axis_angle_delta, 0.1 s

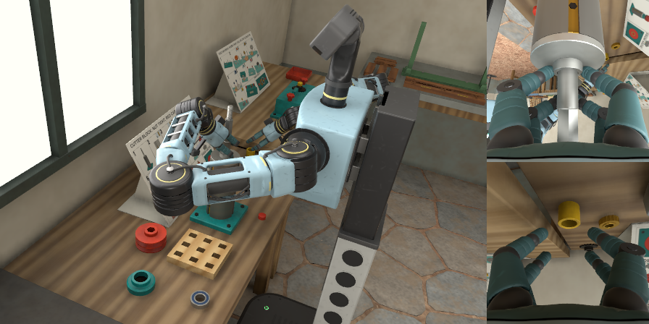R 374 -431 73, 67 -10 -73, 15 99 0, 50, tips 19 -33 131, 19 33 131, -19 33 131, -19 -33 131. L 335 -24 265, -28 -62 -73, 91 -41 0, 31, tips 18 23 130, 19 -24 131, -19 -5 125, -19 6 125. Base. Camera -81 1073 954, 26 -80 -53, -92 -37 11

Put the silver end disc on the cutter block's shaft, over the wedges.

right position: 0.0 0.0 0.0; gripper: 5.0; thumb: 0.0 0.0 0.0; index: 0.0 0.0 0.0; middle: 0.0 0.0 0.0; ring: 0.0 0.0 0.0
left position: 0.0 0.0 0.0; rotation: 0.53 -0.83 0.14 0.2; gripper: 3.2; thumb: 0.0 0.2 0.0; index: 0.0 -0.2 0.0; middle: 0.0 -0.2 0.0; ring: 0.0 0.2 0.0
base: 0.0 0.0 0.0
